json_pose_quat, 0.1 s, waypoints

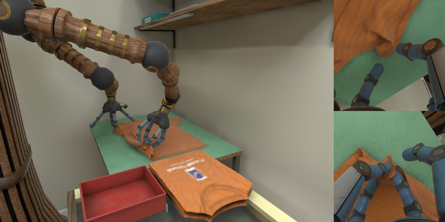R 547 -65 905, -57 -1 -82, -4 100 2, 2, tips 0 -8 178, 45 0 179, 0 14 179, -45 0 179. L 456 371 877, 0 0 -100, 0 -100 0, 40, tips 0 30 179, 144 0 159, 0 -29 178, -146 0 158. Base. Camera 207 -1065 1377, 40 87 -28, 90 -43 -3
{"right": {"position": [0.547, -0.065, 0.905], "rotation": [0.301, 0.019, -0.953, -0.002], "gripper": 0.002, "thumb": [0.000, -0.008, 0.178], "index": [0.045, 0.000, 0.179], "middle": [0.000, 0.014, 0.179], "ring": [-0.045, 0.000, 0.179]}, "left": {"position": [0.456, 0.371, 0.877], "rotation": [0.001, 1.000, 0.001, -0.002], "gripper": 0.040, "thumb": [0.000, 0.030, 0.179], "index": [0.144, 0.000, 0.159], "middle": [0.000, -0.029, 0.178], "ring": [-0.146, 0.000, 0.158]}, "base": [0.000, 0.000, 0.000]}

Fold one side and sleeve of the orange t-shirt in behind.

{"right": {"position": [0.548, -0.064, 0.905], "gripper": 0.000, "thumb": [0.000, -0.003, 0.174], "middle": [0.000, 0.006, 0.175]}, "left": {"position": [0.459, 0.374, 0.851], "rotation": [0.000, 1.000, 0.001, -0.003], "gripper": 0.039, "index": [0.146, 0.000, 0.157], "middle": [0.000, -0.029, 0.179], "ring": [-0.146, 0.000, 0.157]}}
